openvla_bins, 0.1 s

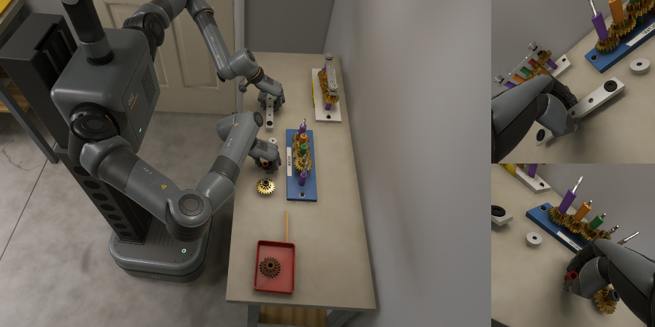R 66 1 1170, 0 57 82, 100 5 -4, 16, tips 17 30 124, 25 62 125, 6 63 124, -14 58 121. L 93 -214 1311, 0 57 82, -100 -5 3, 20, tips 16 -27 124, 25 -63 125, 6 -64 124, -14 -64 121. Base. Camera 981, 0 -57 -82

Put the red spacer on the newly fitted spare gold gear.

128 128 126 128 128 128 0 128 129 128 127 127 128 128 128 128 128 128 128 128 128 128 128 128 128 13 128 128 128 128 128 128 128 128 128 128 128 128 128 128 128
